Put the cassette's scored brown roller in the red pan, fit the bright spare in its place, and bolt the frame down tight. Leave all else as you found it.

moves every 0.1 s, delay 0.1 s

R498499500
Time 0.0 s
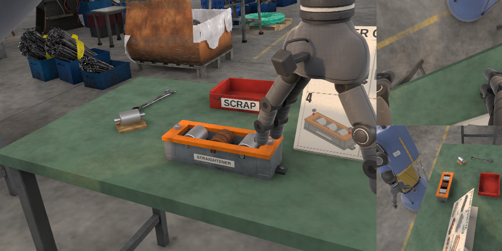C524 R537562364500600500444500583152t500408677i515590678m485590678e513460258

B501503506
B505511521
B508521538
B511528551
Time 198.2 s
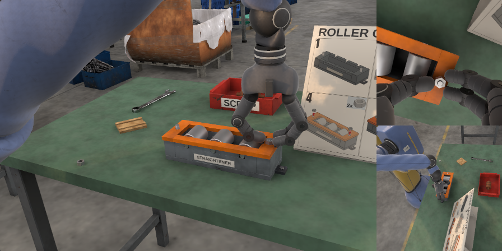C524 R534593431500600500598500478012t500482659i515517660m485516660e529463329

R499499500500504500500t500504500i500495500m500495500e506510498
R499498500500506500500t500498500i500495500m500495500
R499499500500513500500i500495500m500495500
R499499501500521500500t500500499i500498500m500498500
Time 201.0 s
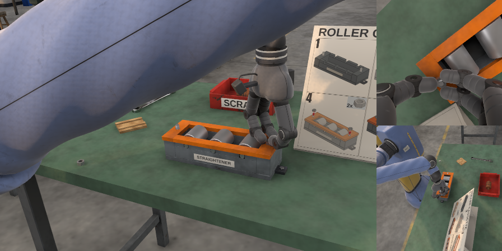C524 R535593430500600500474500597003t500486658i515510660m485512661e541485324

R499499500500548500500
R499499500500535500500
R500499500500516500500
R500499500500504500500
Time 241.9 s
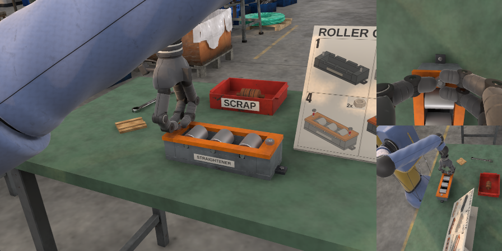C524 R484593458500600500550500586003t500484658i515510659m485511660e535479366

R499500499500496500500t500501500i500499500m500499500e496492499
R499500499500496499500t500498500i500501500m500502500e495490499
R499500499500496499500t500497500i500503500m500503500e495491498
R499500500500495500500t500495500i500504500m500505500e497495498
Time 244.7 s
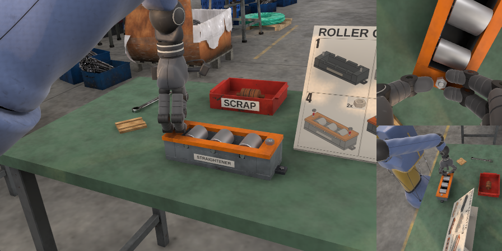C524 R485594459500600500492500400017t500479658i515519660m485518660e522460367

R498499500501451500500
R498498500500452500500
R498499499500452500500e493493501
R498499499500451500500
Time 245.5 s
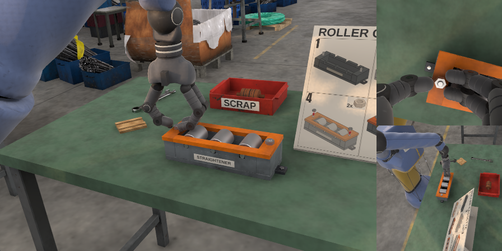C524 R484593459500600500598500479017t500479658i515519660m485518660e516452367

R499499500500471500500
R499499499500489500500
hold
R499499500
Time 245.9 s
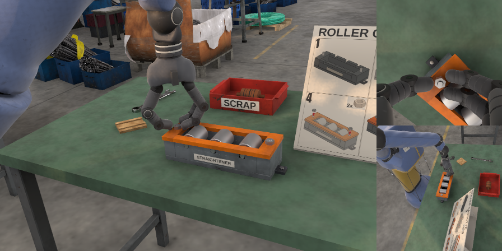C524 R484594458500600500597500523017t500479658i515519660m485518660e514450368

Rt500505500i500496500m500496500
R498498500500502500500i500495500m500495500e505506500
R498498500500503500500t500505500i500495500m500495500e509510499
R499499500500504500500t500504500i500495500m500495500e512513499
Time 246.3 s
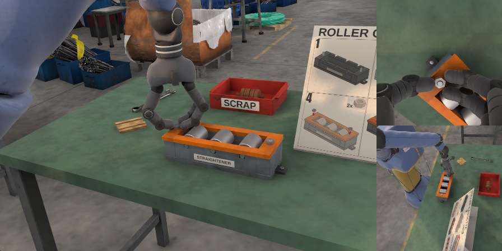C524 R484594458500600500598500522010t500483658i515516660m485515660e514451367

R499499500500506500500t500498500i500495500m500495500e512513499
R499500500500513499500i500495500m500495500
R499500501500521499500i500495500m500495500e510512500
R498499501500533500500t500503499i500499499m500499499e520525499
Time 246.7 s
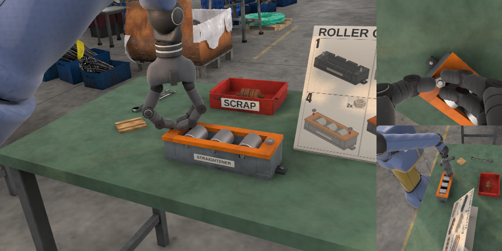C524 R484593458500600500599500511005t500483658i515511660m485510660e518455367

R498499502500544500500t500505498i500499498m500498498
R498500502500549500500t500505498
R498499502500550500500t500506498i500497498m500495497
R499499502500550500500i500497499e508511500
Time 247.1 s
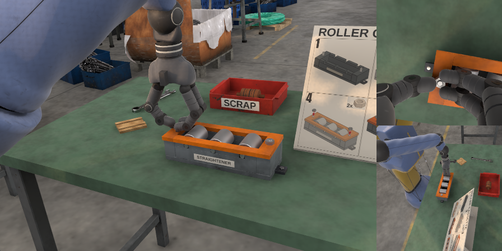C524 R484593459500600500589500455004t500484658i515509659m485511661e524462366

R500500502500551500500i500496498m500493496
R500500501500550499500t500505498i500495498
R500500501500549500500m500493496e506510500
R501500501499549500500
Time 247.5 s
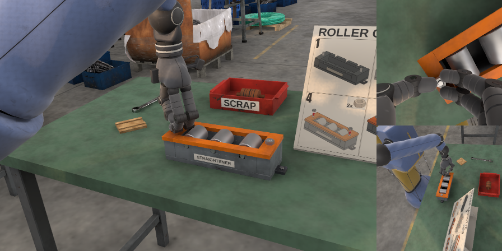C524 R484593459500600500536500407003t500485658i515510660m485512661e527467366

R501500501499550500500
R501500501500551500500e507510499
R501500500500549500500
R500500500500548499500e505507499
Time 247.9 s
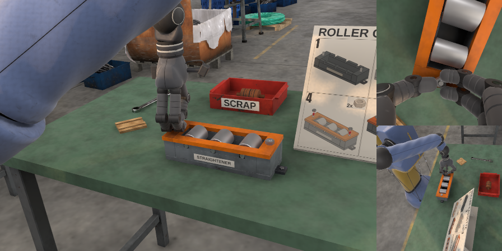C524 R485593459500600500465500406003t500486658i515510660m485512661e529470366

R500500500500546500500e500501499
R500500500500547500500
R500500499500549500500e504506499
R500500499500550500500i500496498m500491495
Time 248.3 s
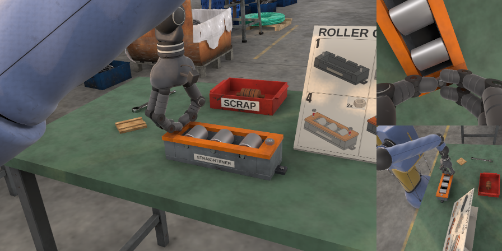C524 R485593459500600500413500450003t500486658i515510660m485512661e530471366

R500500499499551500500e505509499
R499500499499550500500
R499500500500549500500e505509500
R499500500500550500500
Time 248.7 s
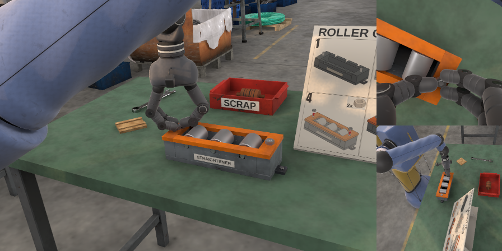C524 R485593458500600500402500520003t500486658i515510660m485512661e532474365

R499500500500551499500
R499500500500550500500e504508500
R499500500500551500500
R499499500500550500500
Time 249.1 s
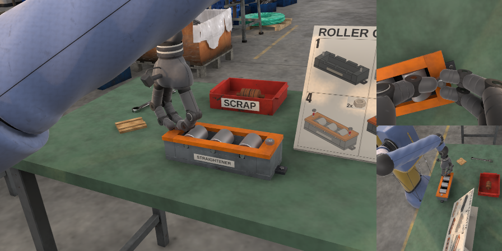C524 R485593458500600500441500580003t500485658i515510660m485512661e534477365

R499499500499550500500e505509500
R498499500499550500500
R499499500500544500500e503507500
R499499500500526500500
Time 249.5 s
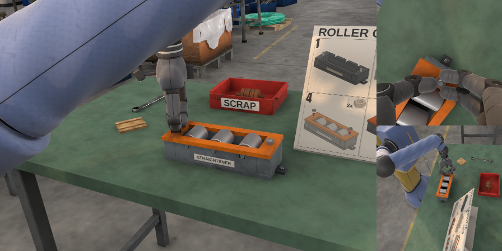C524 R484593458500600500509500600003t500485658i515510660m485512661e535480366

hold
hold
Ri500497499m500492496e499497498
Rt500502499i500499499m500497498e496492498
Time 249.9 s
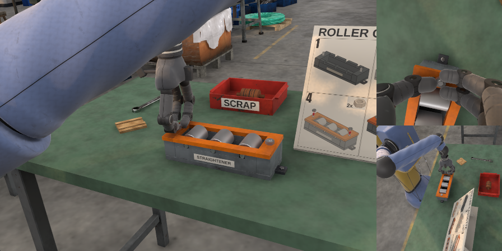C524 R484593458500600500532500595003t500485658i515509660m485512661e536481366

R499498500t500499500i500501500m500501500e495489497
R499497500t500498500i500502500m500502500e495490497
Rt500497500i500503500m500504500e498494497
R499497500t500496500i500505500m500505500
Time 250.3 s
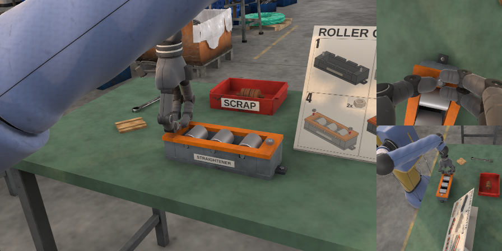C524 R484593458500600500532500595005t500484658i515510660m485512661e533476365

R499492500t500491501i500512500m500510500
R498486502500499500500t500493500i500511500m500509499
R495480509500494500500
R493478519500488499500
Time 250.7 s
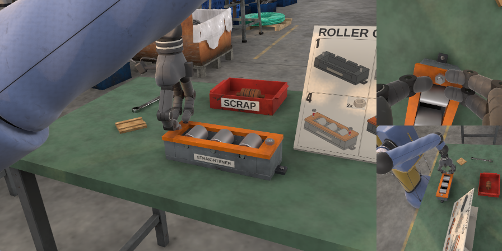C524 R485590458500600500531500595022t500476659i515520660m485521661e532474365

R490482532500485499500m500501500e484487525
R487488543500483500500e481490535
R485493549500483500500e480494542
R485496551500484500500e479497545
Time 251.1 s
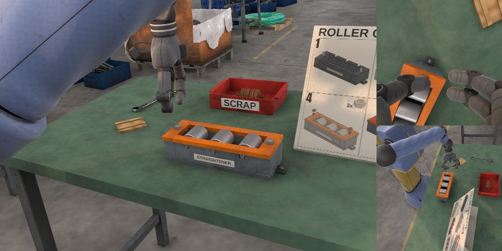C524 R481583470500600500511500599026t500475658i515523660m485524660e526469375

R485498552501484500500e478499545
R484499553501483500500e476501545
R484499553501482499500e473501544
R484499552501482499500e471501543
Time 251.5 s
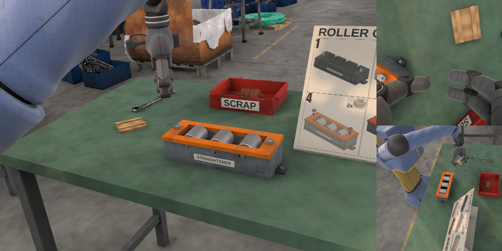C524 R476583493500600499487501599026t500475658i515523660m485524660e516467395

R484499551501483500500e470502541
R485499552502483500500e469503540
R485498553502482500500
R485499552501482499500
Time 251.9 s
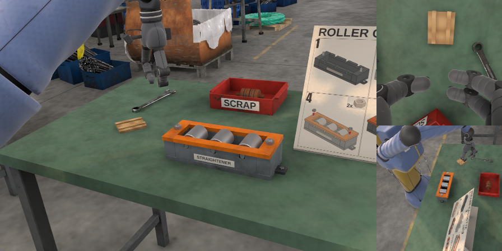C524 R470583515500600499462501592026t500475658i515523660m485524660e502467413

R485504550501481499500
R485509547501481499500
R488517541501481500500
R489525535502482500500
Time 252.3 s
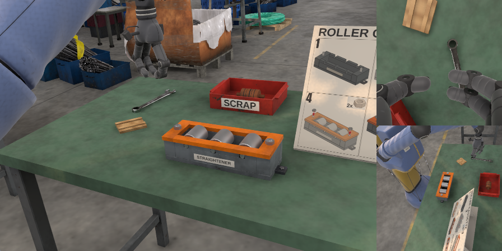C524 R464585536500600499438501579026t500475658i515523660m485524660e487470431

R492532526502483499500
R494533518501485499500
R496526511501489500500
R498518506501493500500
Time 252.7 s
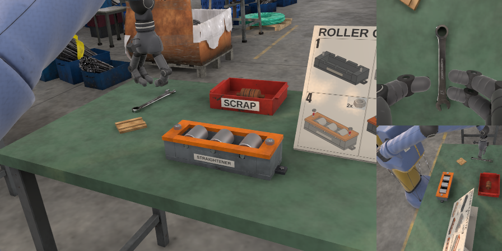C524 R461597549500600499421501561026t500475658i515523660m485524660e478479442

R499508502
hold
R499499499
hold
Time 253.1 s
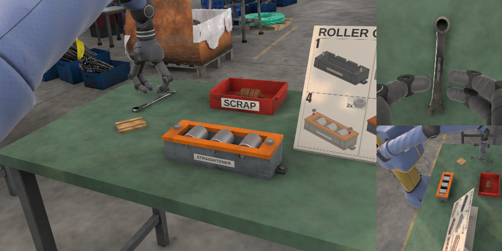C524 R460602550500600499417500556026t500475658i515523660m485524660e478482444

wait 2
R499499499
hold
R499499499
hold
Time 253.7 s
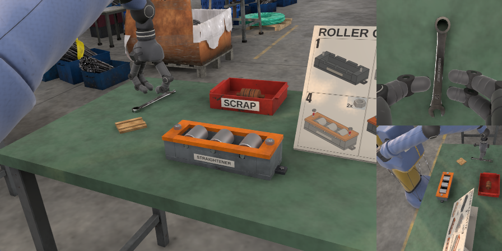C524 R461602550500600500417500556026t500475658i515523660m485524660e478482444

hold
R499500499
R500503499
R501504500
R501505500
R500504500
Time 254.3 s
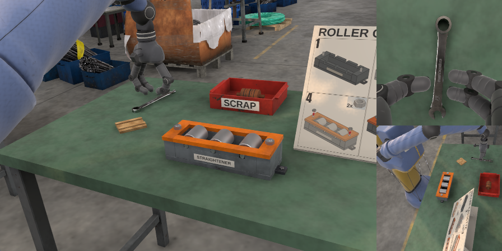C524 R461604550500600500417500556026t500475658i515523660m485524660e479483444

R500504499
R500504500
R500505500
R500505500
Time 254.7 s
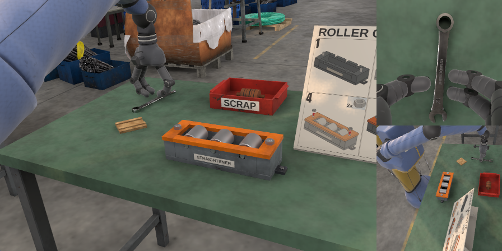C524 R461606550500600500417500556026t500475658i515523660m485524660e480484445

R500504499
R499504499
R499505499
R499505500
